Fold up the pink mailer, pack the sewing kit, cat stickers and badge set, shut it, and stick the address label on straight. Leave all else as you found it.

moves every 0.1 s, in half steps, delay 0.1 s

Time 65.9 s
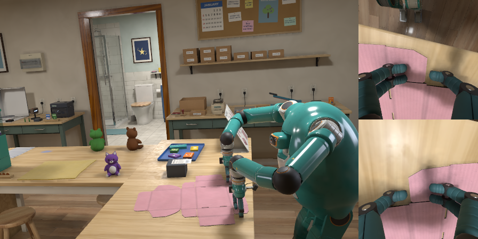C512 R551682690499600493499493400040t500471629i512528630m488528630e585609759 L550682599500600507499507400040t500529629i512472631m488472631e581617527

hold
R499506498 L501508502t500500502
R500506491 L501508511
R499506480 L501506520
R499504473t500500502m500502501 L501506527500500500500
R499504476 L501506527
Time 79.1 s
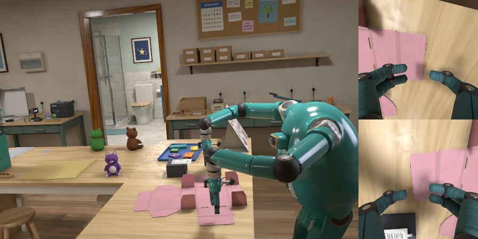C512 R525665712499600492498492400040t500471630i512527630m488528631e585599761 L523665578500600507499507400040t500529630i512472630m488472631e580605525

R500592496 L500592504
R497562495501500502500 L497562504
R501534497 L501532502
hold
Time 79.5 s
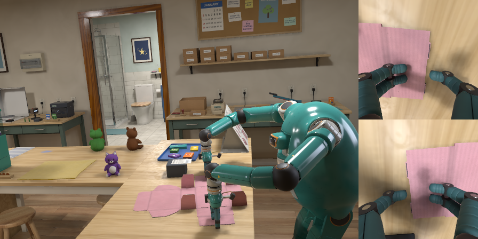C512 R525681711500600493499493400040t500471629i512527630m488528631e584608759 L523682579501600507499507400040t500529629i512472630m488472631e580614527

hold
L500506500500500500500
R501506497 L501506502
R502506490 L501506511
R500506479 L501506520
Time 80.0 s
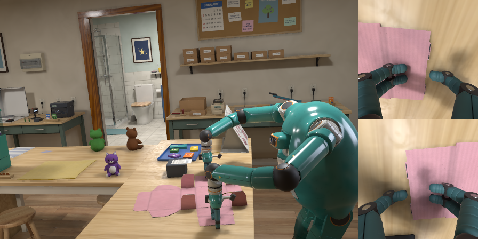C512 R525681711499600493499493400039t500471629i512527630m488528630e584608759 L523682579500600507499507400040t500529629i512472630m488472630e580614527

R499504473t500500501 L502504526m500499500
R499504473i500501501m500501501 L501504524
R500504479 L500504521t500497501
R501502484t500506501 L499502516
